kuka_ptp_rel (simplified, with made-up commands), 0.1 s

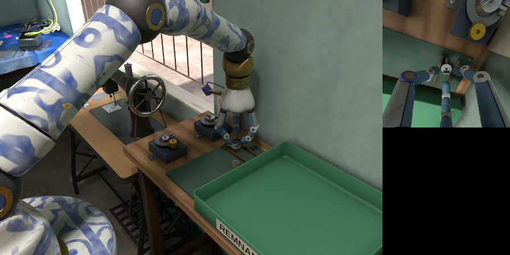R joints -9 58 -1 63 1 59 24, 652 92 53, -1 0 -100, 96 -28 -1, 31, tips 0 -24 147, 20 12 147, -20 12 146. Torso joints 518. Base. Camera 47 -451 588, 54 65 -53, 75 -66 -5

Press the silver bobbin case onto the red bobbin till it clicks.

PTP_REL {A1 0.04, A2 0.10, A3 0.00, A4 -0.10, A5 0.01, A6 0.00, A7 -0.04}
